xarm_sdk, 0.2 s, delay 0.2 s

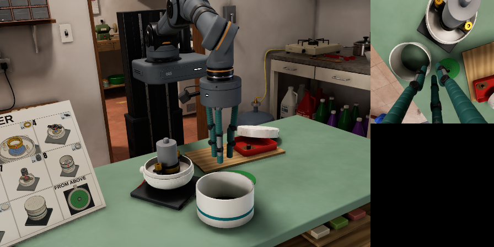R 694 -140 122, -1 0 -100, -95 -31 1, 30. Camera 1381 -589 499, -84 43 -33, 47 88 -6
arm.set_servo_cartesian([694.3, -139.7, 122.1, 179.3, 0.1, -72.0])
arm.set_gripper_position(199)

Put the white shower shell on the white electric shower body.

arm.set_servo_cartesian([702.4, -134.5, 104.8, 180.0, 0.1, -66.3])
